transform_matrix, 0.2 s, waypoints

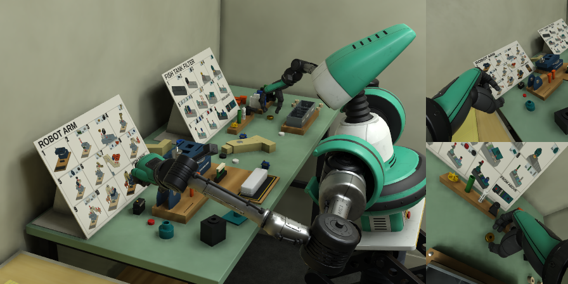R 544 -661 44, 0 1 -100, 100 2 0, 34, tips 15 23 124, 24 71 125, 6 71 126, -10 40 66, -21 39 59. L 491 409 236, 26 -46 -85, -86 30 -42, 9, tips 15 -30 124, 15 -64 125, 6 -43 74, -9 -40 66, -21 -39 60. Base. Camera -121 1502 910, 36 -84 -41, -92 -40 2
right matrix: -0.023 1.000 0.000 0.544 1.000 0.023 0.007 -0.661 0.007 0.000 -1.000 0.044; gripper: 0.034; thumb: 0.015 0.023 0.124; index: 0.024 0.071 0.125; middle: 0.006 0.071 0.126; ring: -0.010 0.040 0.066; little: -0.021 0.039 0.059
left matrix: -0.449 -0.856 0.256 0.491 -0.837 0.302 -0.456 0.409 0.313 -0.419 -0.852 0.236; gripper: 0.009; thumb: 0.015 -0.030 0.124; index: 0.015 -0.064 0.125; middle: 0.006 -0.043 0.074; ring: -0.009 -0.040 0.066; little: -0.021 -0.039 0.060
base: 0.000 0.000 0.000

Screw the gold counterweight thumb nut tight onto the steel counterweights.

right matrix: -0.009 1.000 0.000 0.544 1.000 0.009 0.006 -0.661 0.006 0.000 -1.000 0.040; gripper: 0.033; thumb: 0.015 0.022 0.124; index: 0.024 0.071 0.126; middle: 0.006 0.071 0.125; ring: -0.010 0.040 0.065; little: -0.021 0.039 0.060
left matrix: -0.445 -0.859 0.255 0.491 -0.840 0.302 -0.451 0.410 0.310 -0.414 -0.856 0.236; gripper: 0.010; thumb: 0.015 -0.029 0.124; ring: -0.010 -0.040 0.066
